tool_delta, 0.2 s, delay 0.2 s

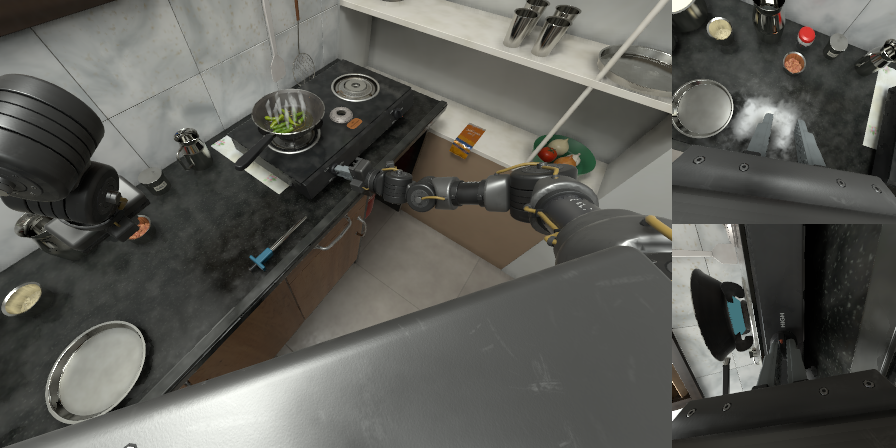R 14 617 583, -73 33 60, 36 93 -8, 9. L -386 405 245, -42 86 27, 54 0 84, 31. Base. Head -17 58. Camera 681, 0 85 53, 100 0 0

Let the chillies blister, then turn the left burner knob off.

R498499499500500499497 L500500500 B500500500
